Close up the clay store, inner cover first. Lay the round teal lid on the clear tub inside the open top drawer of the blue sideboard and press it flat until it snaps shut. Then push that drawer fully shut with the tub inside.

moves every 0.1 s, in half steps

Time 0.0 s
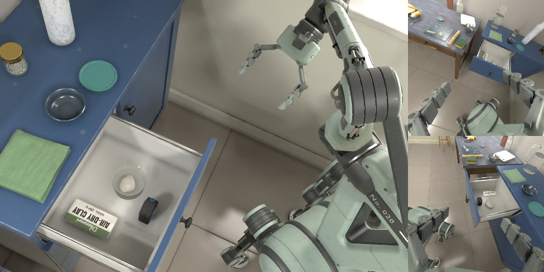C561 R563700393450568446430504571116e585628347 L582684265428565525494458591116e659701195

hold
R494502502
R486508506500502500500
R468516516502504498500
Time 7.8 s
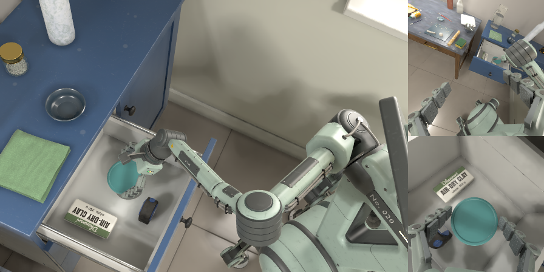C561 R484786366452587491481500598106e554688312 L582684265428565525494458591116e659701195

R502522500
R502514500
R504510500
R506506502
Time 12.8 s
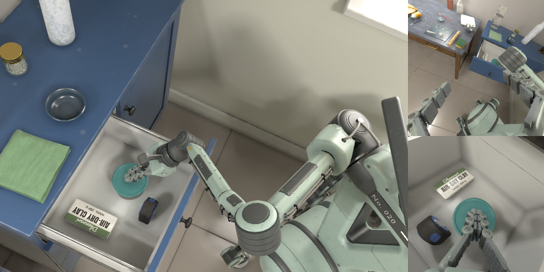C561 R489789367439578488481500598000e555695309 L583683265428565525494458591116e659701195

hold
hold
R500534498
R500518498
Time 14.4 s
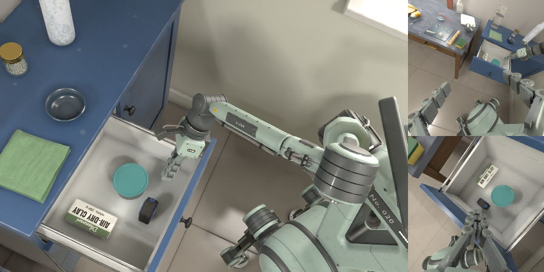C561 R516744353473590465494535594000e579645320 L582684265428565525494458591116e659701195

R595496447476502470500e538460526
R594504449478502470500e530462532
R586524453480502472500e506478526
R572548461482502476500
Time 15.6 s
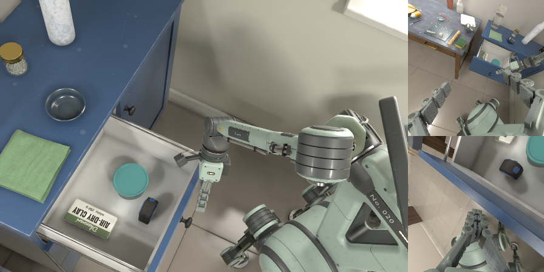C561 R537763341495585448507552585000e571645328 L582684265428565525494458591116e659701195

R490500504
R476500510
R462500514504502504500
R450500518508502510500
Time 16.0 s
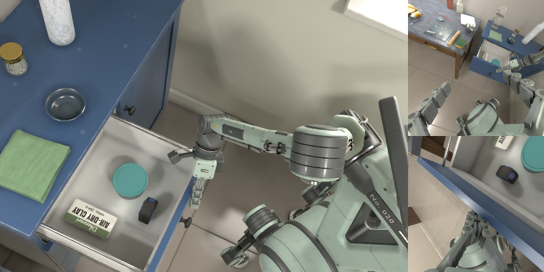C561 R532763343493586450507551586000e569646328 L583684265428565525494458591116e659701195

R428498529514504516500
R406498535516506520500
R396496539520506526500e490514494
R396496541522506528500e490516494
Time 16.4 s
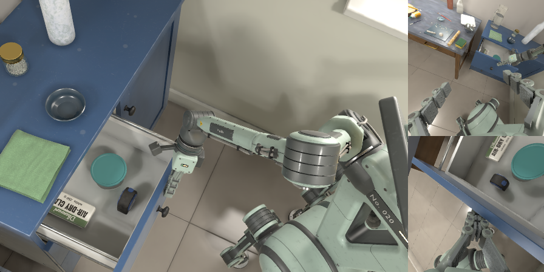C561 R513763350478590461503540592000e567649327 L582684265428565525494458591116e659701195

R396496541522508528500e486520490
R398496539520510528500
R400496539520510528500
R402498539520510528500
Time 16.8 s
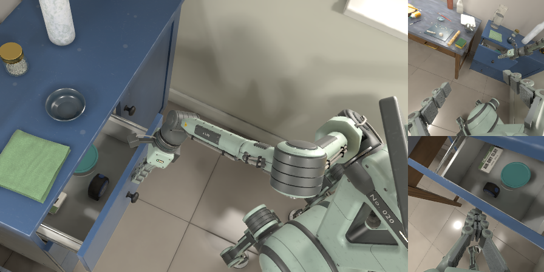C561 R492763359458588477503526597000e563654325 L582684265428565525494458591116e659701195

R404498539520510528500
R406498537518510528500e476536492
R414498535516510526500e476536494
R426500529512508522500e478538492
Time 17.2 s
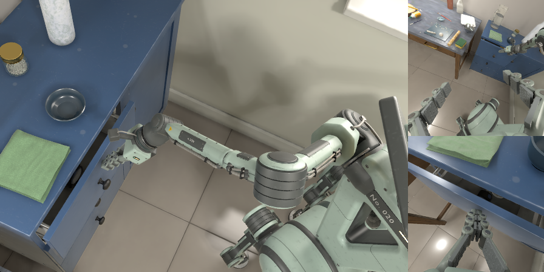C561 R472763366440580492506514599000e558663322 L582684265428565525494458591116e659701195

R442500523508506516500e480534496
R454500518506504510500e484524502
R468500514504502506500e486514506
R478500510
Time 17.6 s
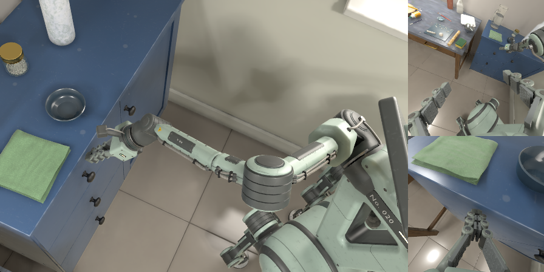C561 R463763370434575497508511599000e554668323 L582684265428565525494458591116e659701195

R484502506
R484502506
R482502506
hold
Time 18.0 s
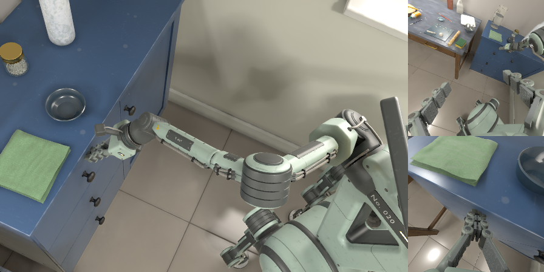C561 R463763370435576496507511599000e553668324 L583684265428565525494458591116e659701195

hold
R492502504
R506502502500502502540
R530498500500502502540
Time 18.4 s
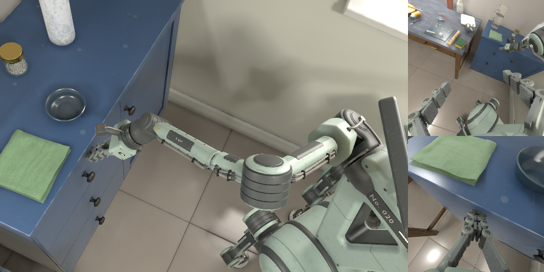C561 R464763371435576497508511599000e553668323 L582684265428565525494458591116e659701195

R558492495500500500540e530486476
R576476497500498500540e542470476
R580464501500500500540e550460478
R572458507500500500540e548460486
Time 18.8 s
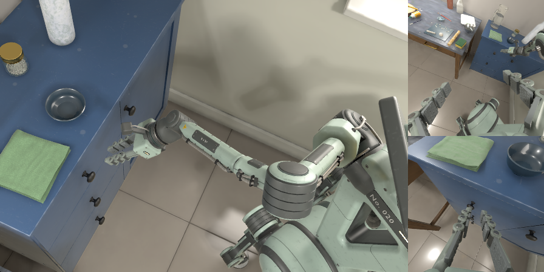C561 R480757371434575497508511599030e562663318 L582684265428565525494458591116e659701195

R560460507500500498540e542462492
R542470508500500498540e530472498
R528482504500500498540e520482500
R514494502500500498540
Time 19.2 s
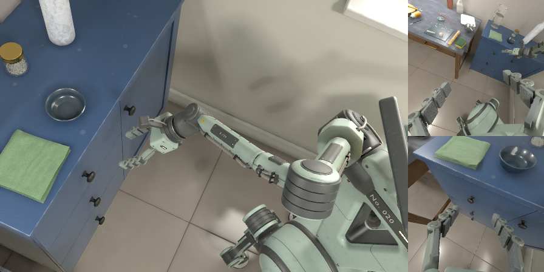C561 R488751372434576497508511599087e569657317 L582684265428565525494458591116e659701195

R504496500500500500537
hold
hold
hold
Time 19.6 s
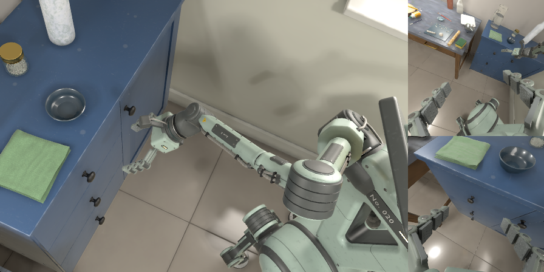C561 R488751372434575497508511599116e569656317 L582684265428565525494458591116e659701195

hold
hold
hold
hold
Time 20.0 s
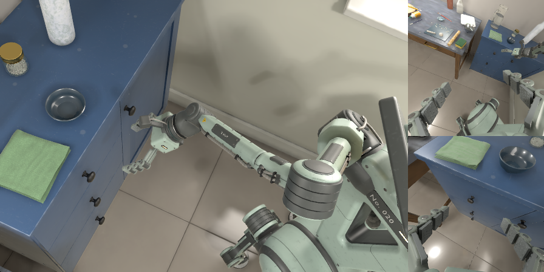C561 R488751372434575497508511599116e569656317 L582684265428565525494458591116e659701195

hold
hold
hold
hold
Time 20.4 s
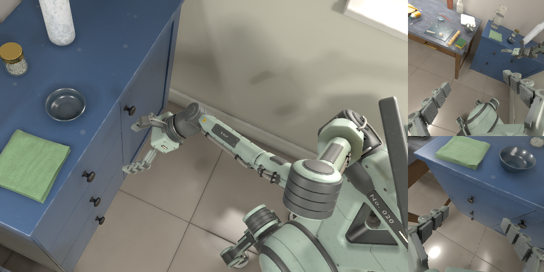C561 R488751372434575497508511599116e569656317 L582684265428565525494458591116e659701195

done
